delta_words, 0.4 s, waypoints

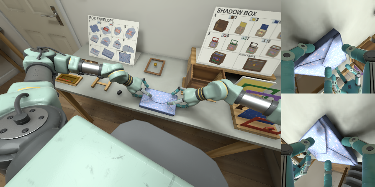R 192 535 341, -54 79 29, -6 30 -95, 67, tips 0 -41 147, 36 21 146, -36 21 147. L 30 534 402, 60 79 13, 20 -31 93, 66, tips 0 42 147, 36 -21 147, -35 -20 147. Base. Head 29 53. Camera 582, 0 81 59, 100 0 0

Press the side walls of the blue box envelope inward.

R left 2 up 1 away 1 open 1t500500500i500501500m499500500 L right 1 up 1 open 1t500500500i501500500m499500500 B500500500
